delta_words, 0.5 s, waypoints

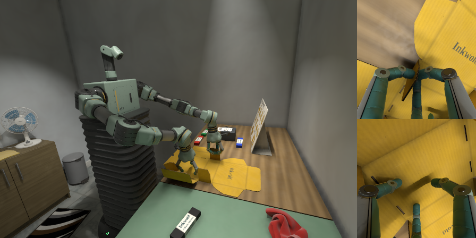R 23 538 828, 11 96 25, 98 -14 13, 70, tips 0 -42 145, 37 21 145, -38 22 145. L 202 514 931, 13 99 -7, 57 -14 -81, 1, tips 0 8 132, 10 -6 132, -6 -2 131. Base. Camera 561, -2 28 96, 100 7 0

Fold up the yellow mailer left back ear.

R left 5 down 17 near 1 tipaway 1 tipleft 1 open 9t500495502i500500500m490499503 L left 9 up 8 away 5 tipnear 1 tipright 4 open 6t500485488i480512481m520510481 B500500500
